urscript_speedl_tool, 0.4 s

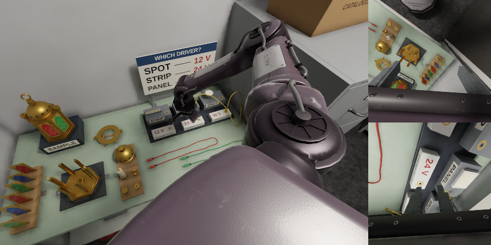R 31 683 555, 13 89 44, -71 -23 67, 28. L -435 280 51, 0 100 0, -64 0 -77, 110. Base. Head -50 53. Camera 817, 0 80 60, 100 0 0

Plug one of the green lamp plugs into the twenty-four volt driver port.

speedl(in_tool([0.112, -0.098, -0.070, 0.00, 1.06, 0.57]), a=5) # right
rq_move(191) # right
speedl(in_tool([-0.001, 0.001, 0.001, 0.00, 0.00, 0.00]), a=5) # left
rq_move(0) # left
set_base([0.000, 0.000, 0.000])
set_head([0.00, 0.00])
